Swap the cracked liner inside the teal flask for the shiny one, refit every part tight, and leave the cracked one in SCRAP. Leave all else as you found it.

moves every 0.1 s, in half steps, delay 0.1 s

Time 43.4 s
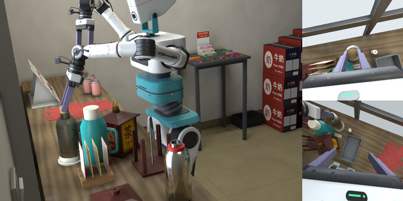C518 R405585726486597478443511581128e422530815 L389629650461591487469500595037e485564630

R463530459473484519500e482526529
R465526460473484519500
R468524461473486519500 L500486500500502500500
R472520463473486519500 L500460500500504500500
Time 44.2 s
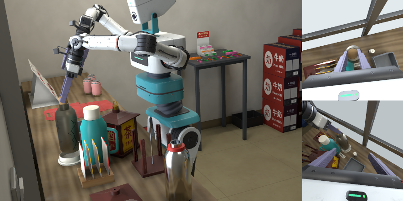C518 R391596709472573437422521559128e414542826 L389616651461591490475500597037e486559632

R485506472473486519500 L497402549499518502500e490464529
R488504476473486519500 L496406557499516502500e488464534
R494500478473484519500 L497406559499516502500e485464537
R498500480473484519500 L497408559501518503500e483464541
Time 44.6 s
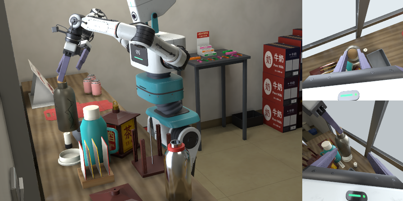C518 R388597703471554421413519545120e411548830 L389595661460592495488500599037e484551638

R499500482473484519500 L496410561501518503500e484464545
R502498486473484519500 L498414564499518502500e481466551
R504494491473484519500 L499422571499516502500e480468554
R507494494472484521500 L502438579499512502500e482470553
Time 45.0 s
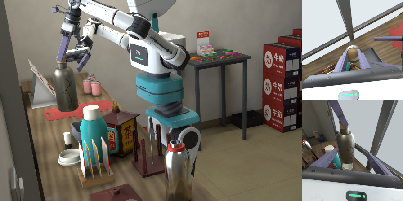C518 R388597698476533409406515530120e405563834 L388575674460591501502500600037e480544648

R510496497472484521500e486616524 L506456585499508502500e487474549
R512496503473484519500e495618522 L507474587e488480545
R510498506476486516500e504606517 L508488581e490484539
R510500506479490513500 L508494570e491488533
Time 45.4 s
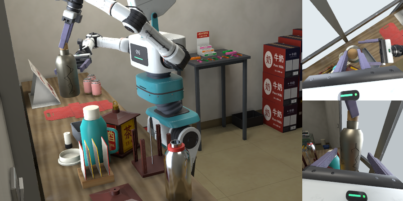C518 R390596698484511402401505516120e402586839 L389565692459591503508500600037e476538659

R507500503485494509500 L506496548e495492522
R504500502 L502498520e498496510
L501500503
hold
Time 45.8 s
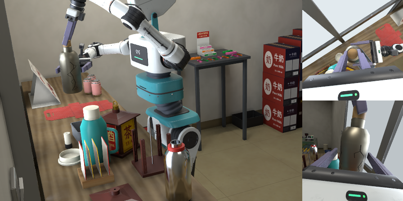C518 R391596699489500401401500511120e403599841 L390565703459591503508500600037e475536664

L501498498
hold
R500500500500500500460
R501500498500500500460
R500500500500500500460
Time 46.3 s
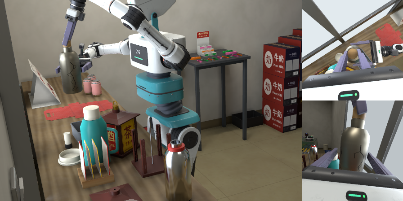C518 R392596699489500401401500511120e403599841 L390565703459591503508500600037e475536664

hold
R500500500500500500460
R503500499500500500490
R502500501500500500490
R502504501500500500490 L500492500
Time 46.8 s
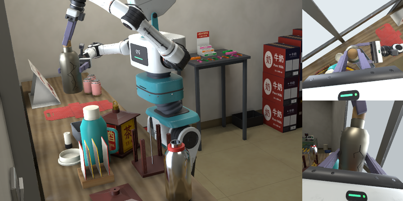C518 R391596699489500401401500511094e403599841 L390565703459591503508500600037e475536664

R502506501 L500484500
R500512500 L500476500
R500520500 L500470500
R500522500502500501500 L502468501
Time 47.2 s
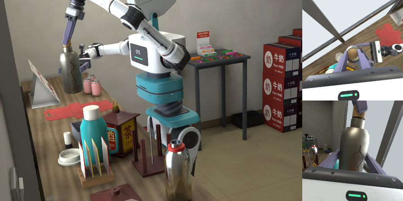C518 R392596699489499401401500511094e404600841 L390563703460592503508500600037e474536666

R502514501 L502474501
R502510501 L500480500
R500510500 L500482500
R500508500 L502480501
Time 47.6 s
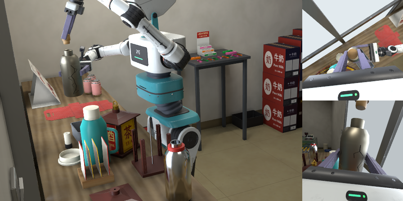C518 R392601699489500401401500511094e404603841 L390557703459591503508500600037e474534669

R500508500e503520497 L502480501
hold
L500496500
R500500500
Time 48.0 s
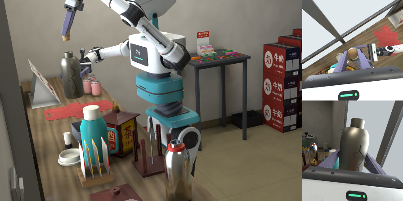C518 R392603699489500401401500511094e405606841 L390554703459591503508500600037e474534672

R500500500 L500500500
L501502498
R503506503506504496500 L510502487500498500500
R507514505513508490500 L523502471500492500500
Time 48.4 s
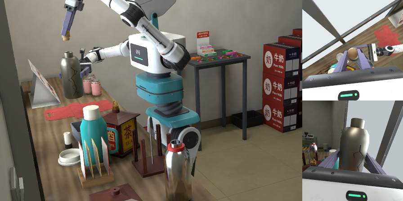C518 R392603699489500401401500511094e405606841 L390554703459591503508500600037e474534672

R512522507519512484500e497488501 L541512448502484501500e540494439
R515528511525514482500e497494497 L557524428500480500500e557498420
R517530511525514482500e493490491 L567532417501476498500e563504416
R515530511525516482500 L567532415501476498500e562510422
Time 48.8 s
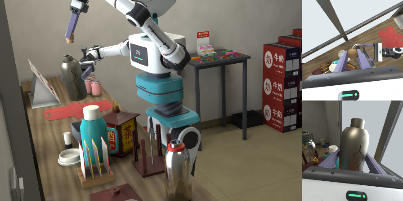C518 R393608701481516403402508520094e404604841 L398556692458591499498500600037e482533660

R514532512525516480500 L567534417501476498500e563514431
R516530513525516480500 L565534416501474498500e563518437
R518530514525516480500 L567534417501474498500e562520443
R516530513525516480500 L567534415499476497500e564524449
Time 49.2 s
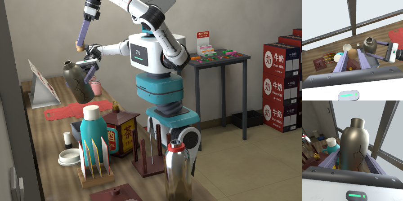C518 R397615703474537411408517534094e401600837 L413564674459591492479499598037e497536643

R515530515527516481500 L567534415499476497500e563528452
R517530516527516483500 L567532415501476498500e563532457
R517530516525516482500 L567532417501476498500e563534461
R517530516525516480500 L567532417501474498500e562538465
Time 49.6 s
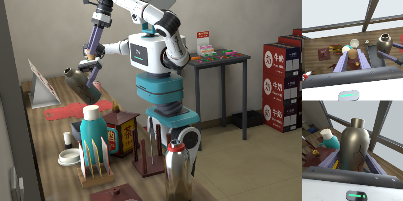C518 R400621707470558424416521549094e397596828 L427571656462591485462499592037e512543632

R519528517525516480500 L565532416498474499500e560542469
R519528517525516480500 L565534414498474499500e559546472
R519528517525516480500 L567534415501476498500e557548476
R519526517527516481500 L567532415501476498500e556548480
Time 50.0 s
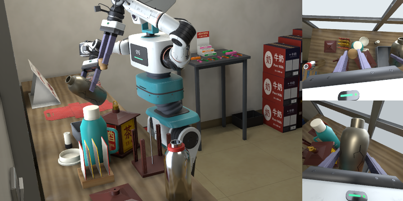C518 R404628710472576441426522563094e393592818 L441578637465591477444499583037e526552625

R521526517527516483500 L567532417498474499500e553550483
R521526517525516482500 L567532417498474499500e551552486
R521526517525516480500e496482462 L567534417501476498500
R521526517525516480500 L567534417501476498500
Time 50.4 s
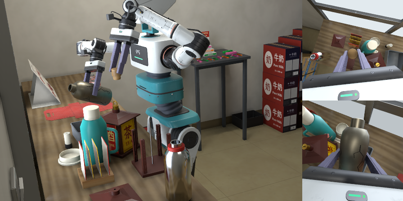C518 R409634714478589461437517576094e392589807 L456585619470591471430499571037e538564621

R523524518527516483500 L567532415498474499500
R523526518525516480500 L567532415498474499500
R523530518525516480500 L567532417498474499500
R523540518525516482500 L567534417500474500500
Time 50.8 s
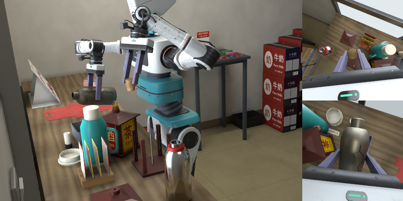C518 R413640718488598482449510586094e391587798 L471593601476591467418499557037e547576620

R520564515521512485500 L567534417500476500500
R513584512516510487500 L567532415498476499500
R508580507509506493500 L565532416499474497500
R503560503 L565532416498474499500
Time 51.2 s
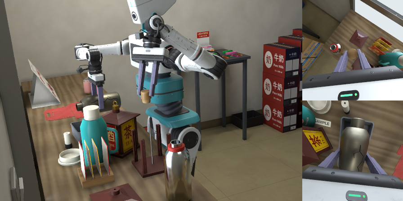C518 R418654721499600499459501591094e392593792 L486600582482591463409499541037e554586621

R502532501 L567532417498474499500
L567532417498476499500
L559534425498478499500
Re502498501 L550538436498480499500e506520502
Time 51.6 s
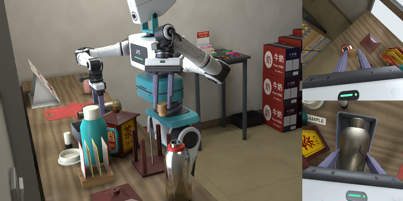C518 R418663722499600500459500591094e392597792 L500608564490592461403500523037e557591623

L532546459498484499500
L514548477497490501500
R500498500 L505532493
hold
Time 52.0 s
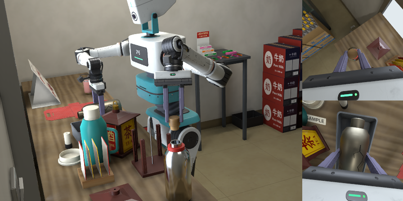C518 R418662722499600500459500591094e392597792 L508617555495591460401500511037e559596624

hold
hold
L500500500
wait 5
R500496500
hold
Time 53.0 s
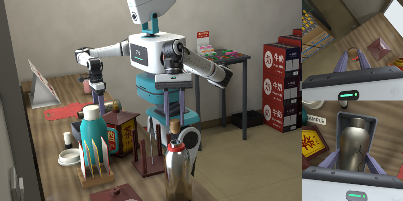C518 R418662722499600500459500591094e392597792 L508619555495591459401500511037e560596624

hold
hold
R500518500 L500518500
R499538497 L499538497
R499556497 L501546498
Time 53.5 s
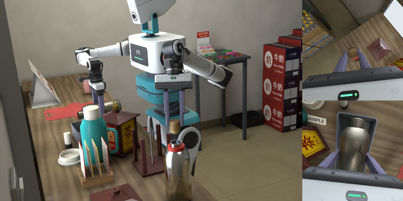C518 R418664722499600500459500591094e392598792 L508620555495591459401500511037e560597625

R499562497500498500500 L500542500
R501556498 L500540500
R501544498 L500536500
R500534500 L502534501
